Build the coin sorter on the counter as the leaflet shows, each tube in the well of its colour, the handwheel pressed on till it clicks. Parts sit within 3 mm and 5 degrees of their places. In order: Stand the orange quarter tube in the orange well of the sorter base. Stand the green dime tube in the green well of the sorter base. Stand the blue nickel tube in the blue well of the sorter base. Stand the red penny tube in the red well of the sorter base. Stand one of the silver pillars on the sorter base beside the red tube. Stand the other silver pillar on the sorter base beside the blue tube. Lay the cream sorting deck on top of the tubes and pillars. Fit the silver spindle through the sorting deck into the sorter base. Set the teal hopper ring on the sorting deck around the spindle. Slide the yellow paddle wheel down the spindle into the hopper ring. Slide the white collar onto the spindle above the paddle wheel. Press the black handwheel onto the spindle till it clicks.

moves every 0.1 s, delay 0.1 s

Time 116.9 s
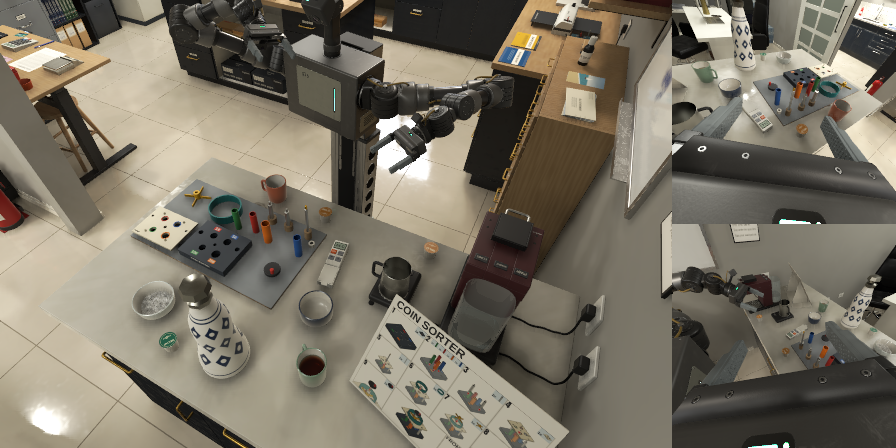C548 R452651559551534421422479441110e362652624 L531699491416536460460508591110e636683562

hold
R500497500 L500497500
R500490500e500491500 L500490500e500491500
R500481500e500482500 L500482500e500482500
R500474501e500475500 L500475500e500476500
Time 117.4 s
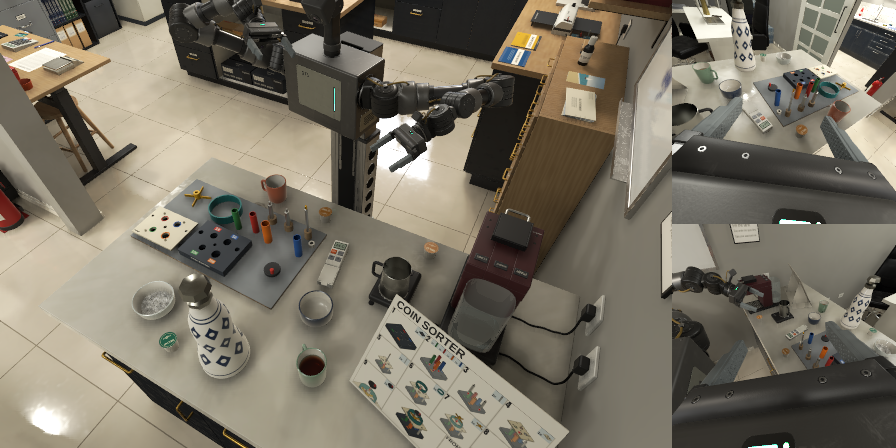C548 R452649559551534421422479441110e362650624 L531696491416536460460508591110e636682562

R500473501e501474500 L500473501e500475500
R500474501e501475500 L500473501e500475500
R500479500e500478500 L500478500e500477500
R500487500e499484500 L500487500e500483500
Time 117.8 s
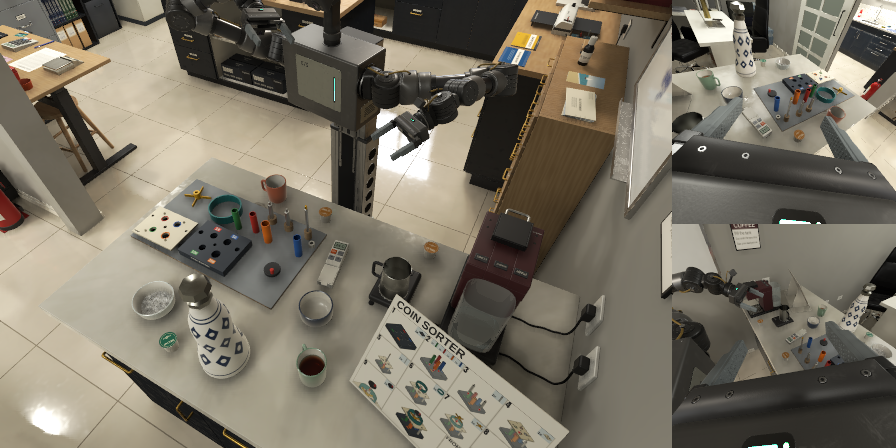C548 R452638559551534421422478441110e362640624 L532686491416536460460508591110e636672562

hold
hold
hold
R500499500
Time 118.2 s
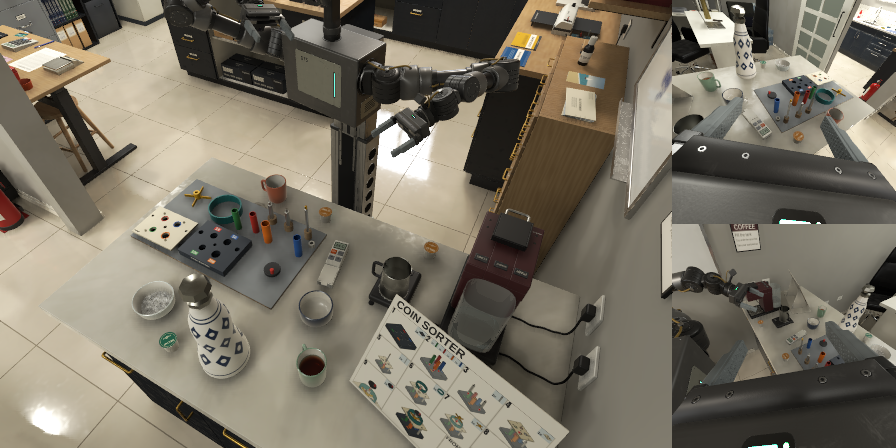C548 R452636559551534421422479441110e362636624 L531684491416536460460508591110e636668562

hold
hold
R500500500 B501500506
B502500517
B504500530
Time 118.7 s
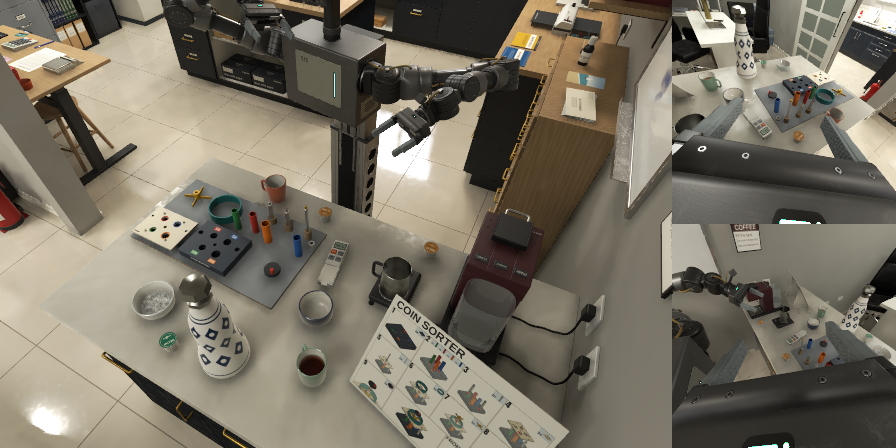C548 R453636558552534421423478440110e362636624 L533684491416536459459508591110e636668563

L501500499 B506500542
B508500552
R501500499 B509500561
R501500499 L501500500 B510501569
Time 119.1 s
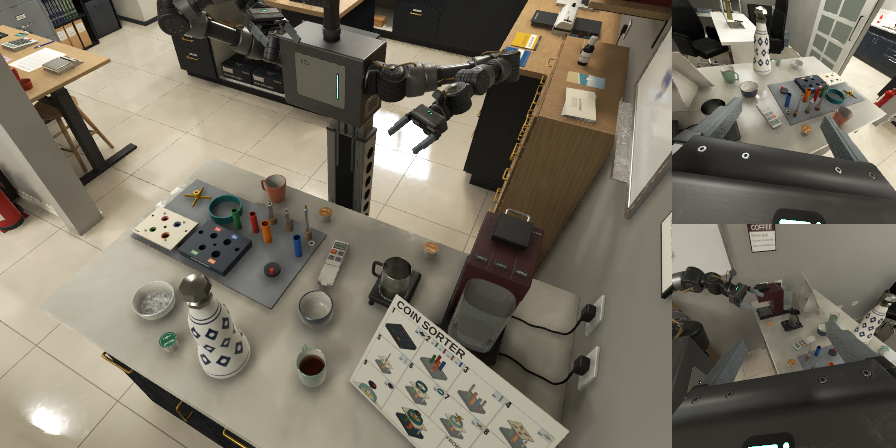C548 R460636550561534429431478431110e362636606 L548684494422536449448508585110e641668577

Le499496502 B511501576
B512501578
B512501580
B512501582
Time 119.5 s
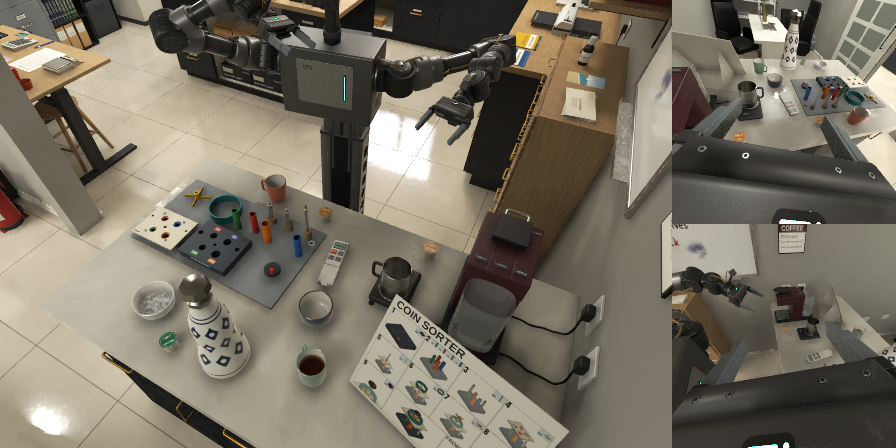C548 R476636539575534444448478417110e367636573 L574684503435537433431508572110e645667603

B511501579
B511501575
B510501568
B509501561
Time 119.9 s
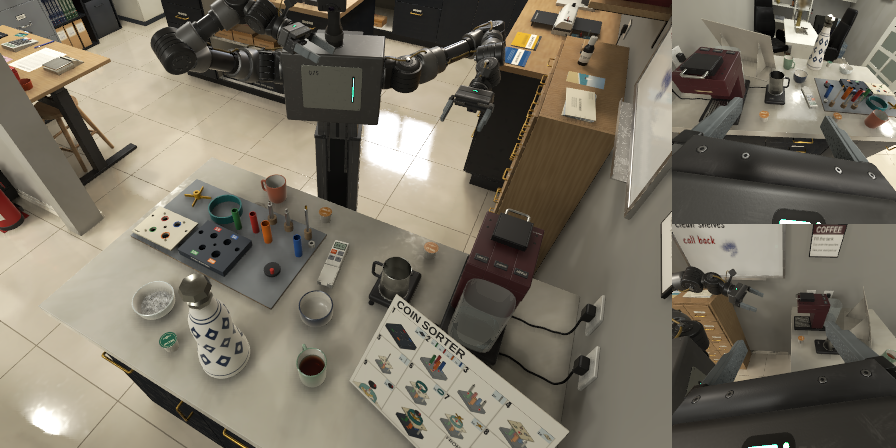C548 R494636531586534462468478408110e380636539 L597684518452536420416508554110e644667633

B507500551
B506500540
B505500530
L499500500 B503500518
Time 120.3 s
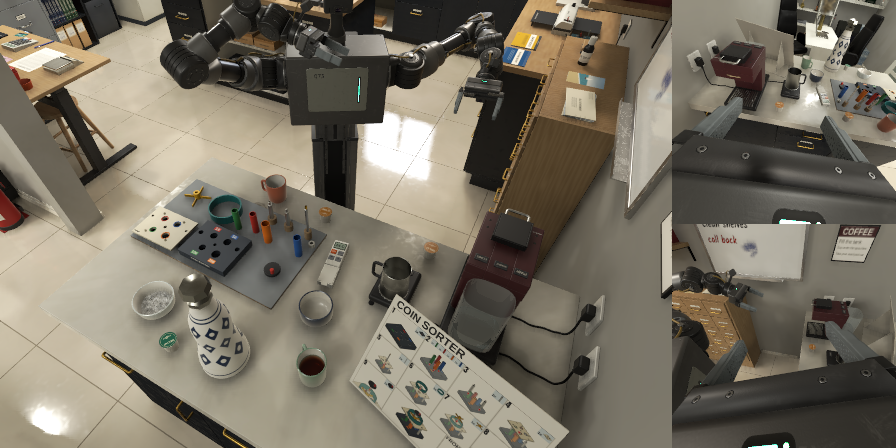C548 R505636528591534475481478404110e393636518 L609684530464536414409508542110e639667652

R498500500 L499500499
L498500499e503505498
Le502504498
hold
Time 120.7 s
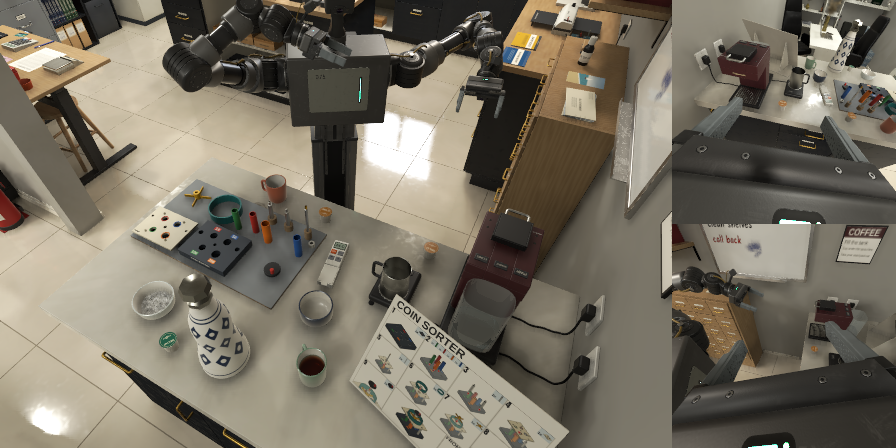C548 R507636528591534477483478404110e396636514 L611684532465536413409508540110e638667655

hold
hold
R495505495501503501460
R487510489502506502460
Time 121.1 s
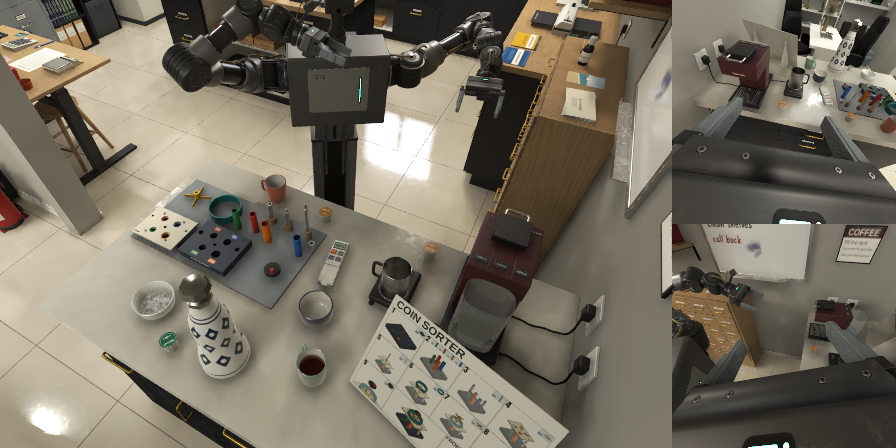C548 R507636528591534476483479404110e395636514 L611684532465536414409508540110e639668655

R476520479503511504460
R468528470504515505460
R463534465505517506462e471508514
R462535464506518505500e468505519
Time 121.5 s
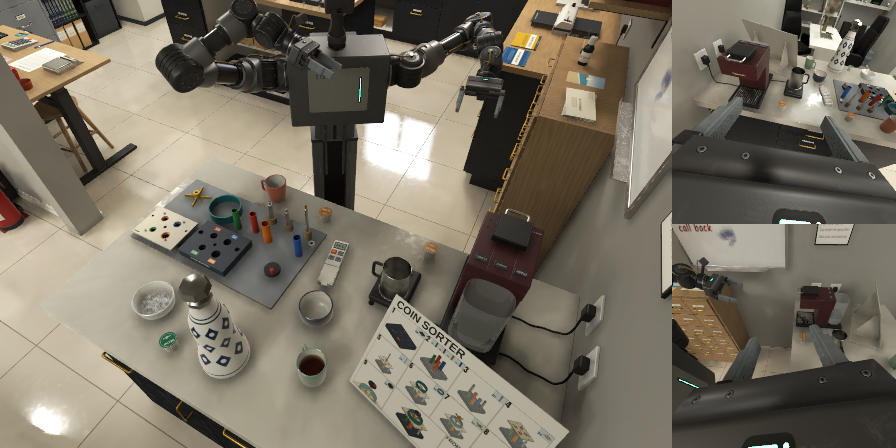C548 R497645519584540464469482407070e389638517 L611684532465536414409508540110e639668655

R461537465506518505500e467503523
R462538466507518505500e473505519
R462540467507518505500e477505517
R463540467507518504500e482507513
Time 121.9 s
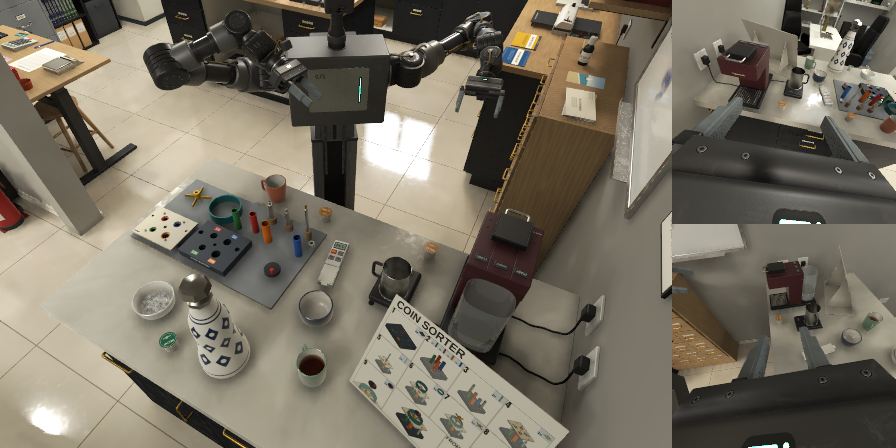C548 R482660505571549449448487416044e377641524 L610684532465536414409508540110e639668655

R463541468507517504500e483508512
R464542469507516504500e486507511
R465542470507516503500e488508508
R466543472506516502500e491514502
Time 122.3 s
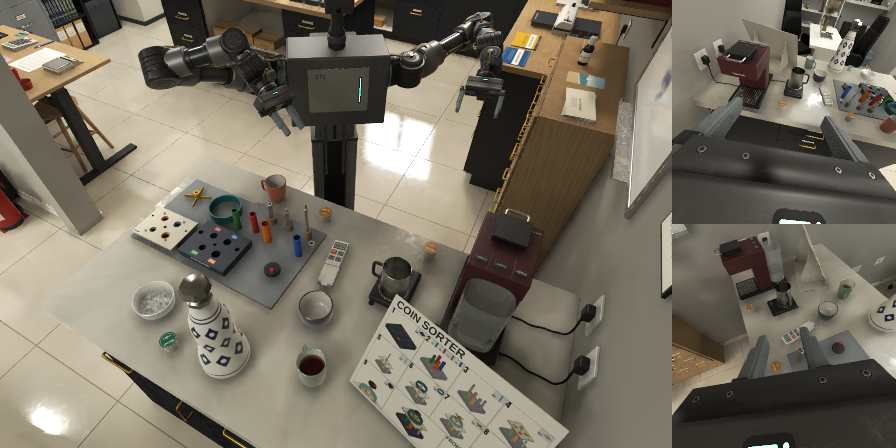C548 R467676492555557440431492429044e370644529 L611684532465536414409508540110e639668655

R468545473506516502500e493519496
R469547474506515502500e494516498
R471549475506514501500e494518498
R472550477506513501500
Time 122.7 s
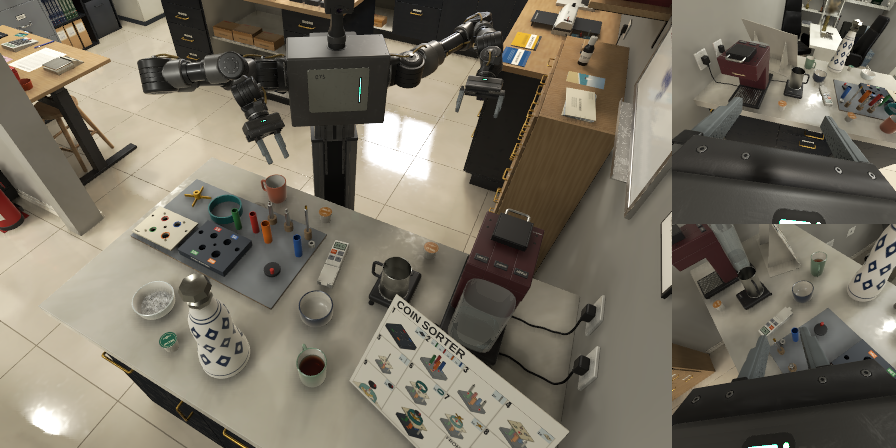C548 R454695481540564435417495444044e366651530 L611684532465536414409508540110e639668655

R474551479505512500500
R477552481504511500500
R481552484504509500500
R485549488503507500500
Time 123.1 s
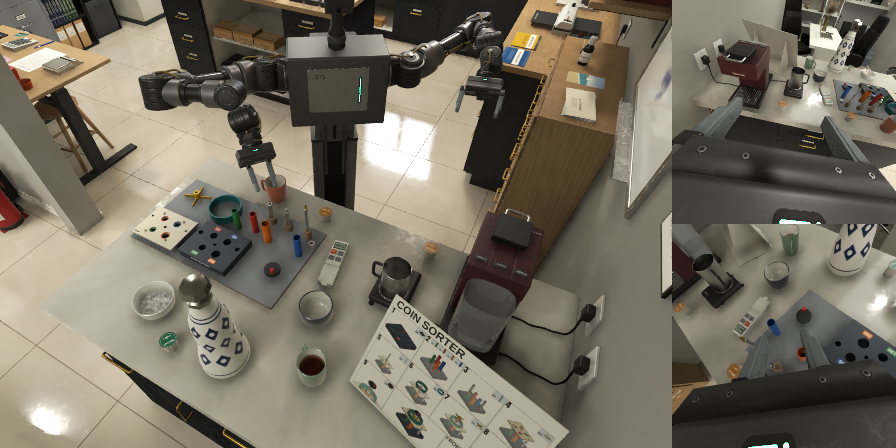C548 R445715473530569434409499458044e364662528 L611684532465536414409508540110e639668655

R489544492502505500500
R493538495501503500500
R497530498
R498524499500501500500
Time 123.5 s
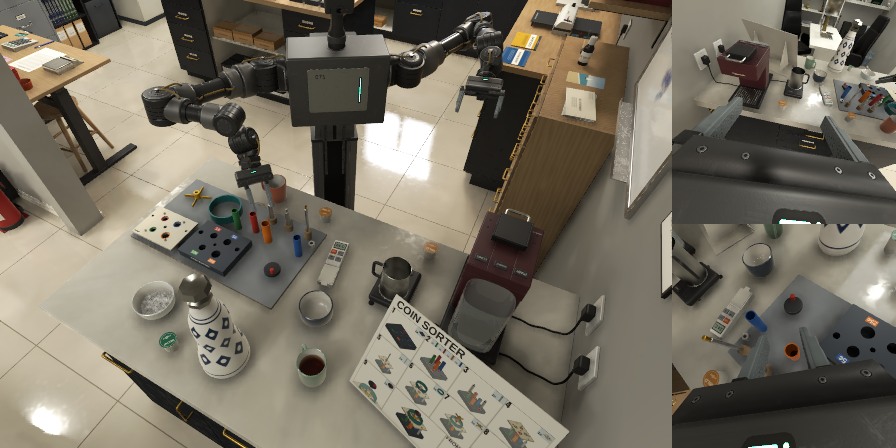C548 R441732470526571434407500463044e363674527 L611684532465536414409508540110e639668655

R499516500
R500510500
R501505500
R500502500
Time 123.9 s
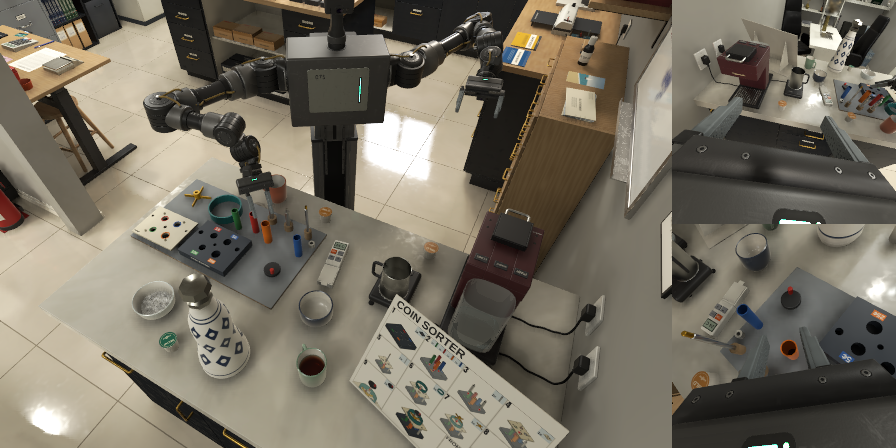C548 R440738470525571434407500464044e362680527 L611684532465536414409508540110e639668655

hold
hold
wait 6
R500508499
R501518498
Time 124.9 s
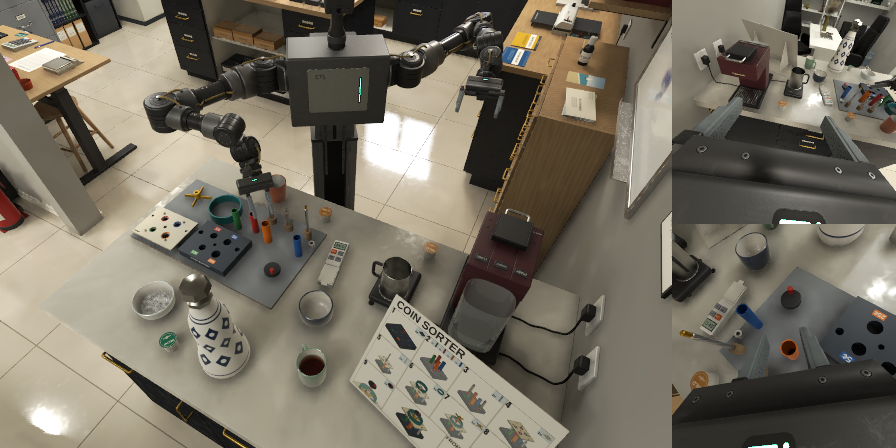C548 R440739470525571434407500464044e362680527 L611684532465536414409508540110e639668655

R500527499
R500531500
R499526500
R500517500
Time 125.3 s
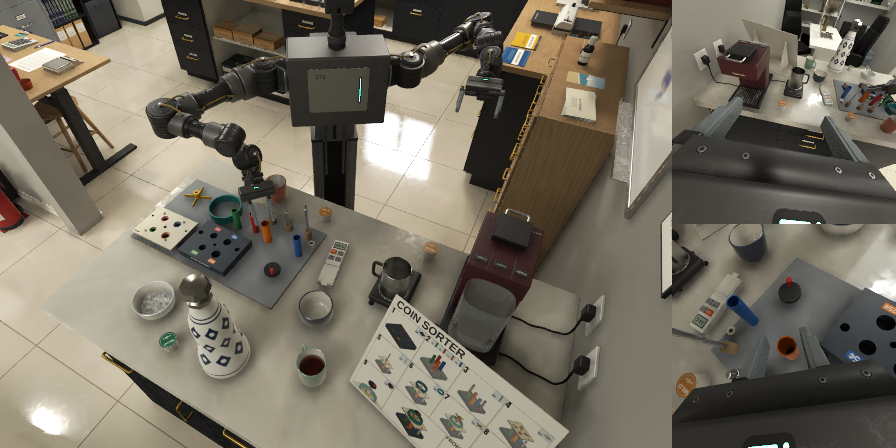C548 R440748469525571434407500464044e362687528 L611684532465536414409508540110e639668655

R500507500
hold
hold
hold
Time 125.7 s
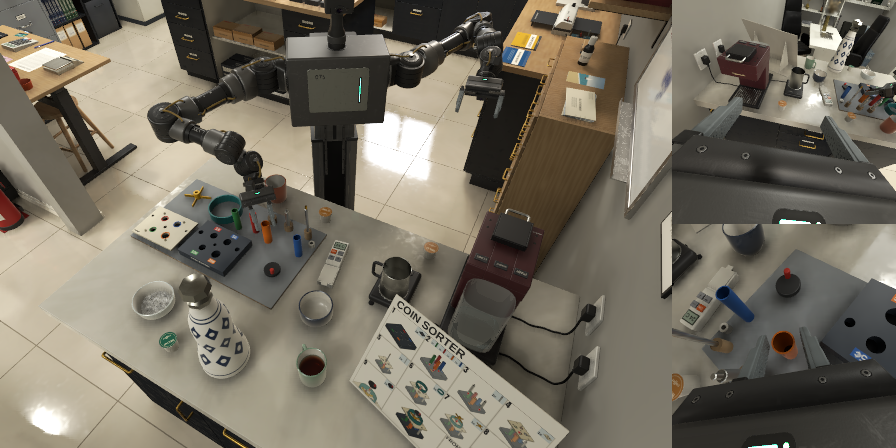C548 R440752469525571434407500464044e361690529 L611684532465536414409508540110e639668655

R500500501500500500460
R500500501500500500460
R500500500500500500460
R500500500500500500471
R500499500
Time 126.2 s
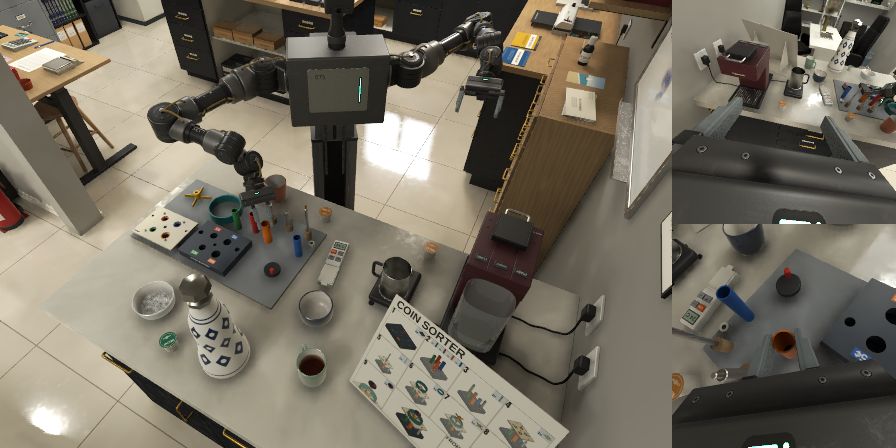C548 R440752469525571434407500464028e361690529 L611684532465536414409508540110e639668655

R500492500
R498483499
R491471495500502500500
R481463490500505500500e495471504
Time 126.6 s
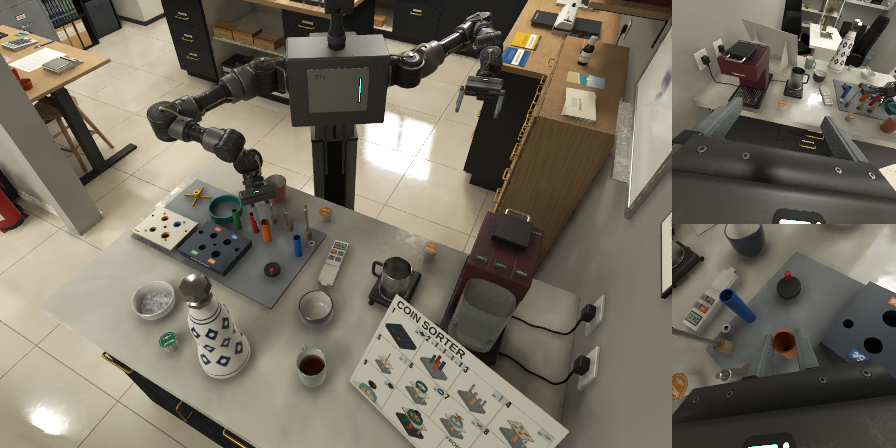C548 R440749469525571434407500464028e361688529 L610684532465536414409508540110e639668655

R469463483500508500500
R458471478500511500500
R451481475500512500500
R448489474500513500500
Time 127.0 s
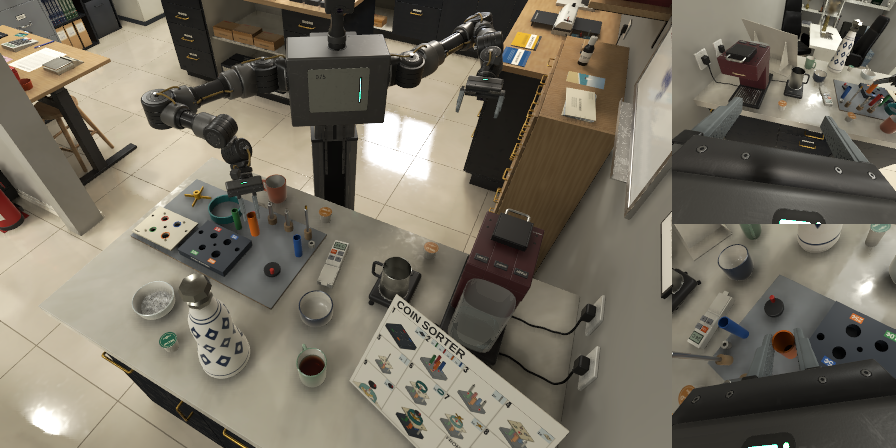C548 R429736463519570432404500473028e358679532 L611684532465536414409508540110e639668655

R450496474500512501500
R455502477500511501500
R463508481500510500500
R470511485500508500500
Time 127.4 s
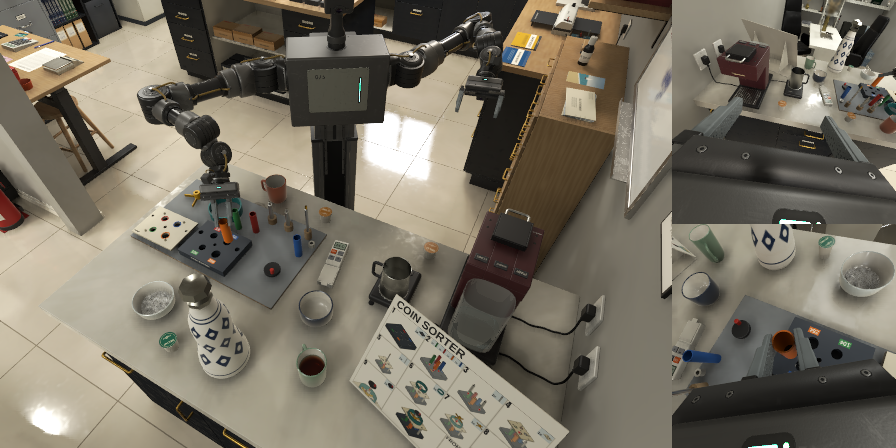C548 R410734453508571430401500489028e354679538 L610684532465536414409508540110e639668655

R479515490500506500500
R487516494
R494513497
R498509499
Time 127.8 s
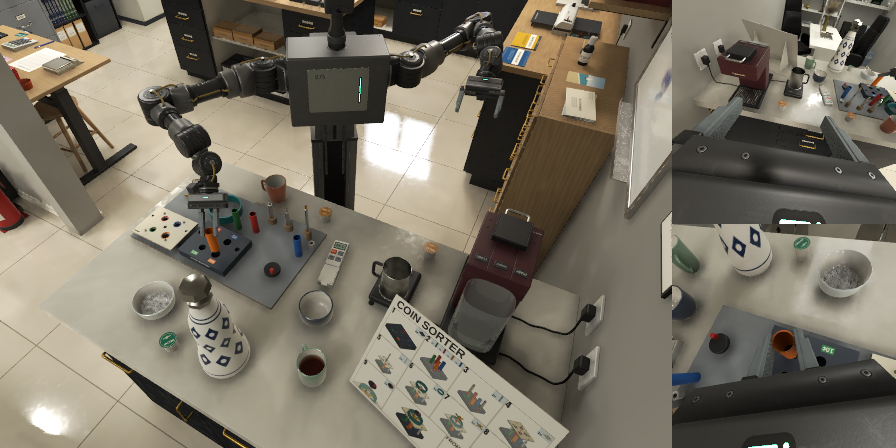C548 R400739449502571430400500498028e353682539 L610684532465536414409508540110e639668655

hold
hold
hold
R500500500
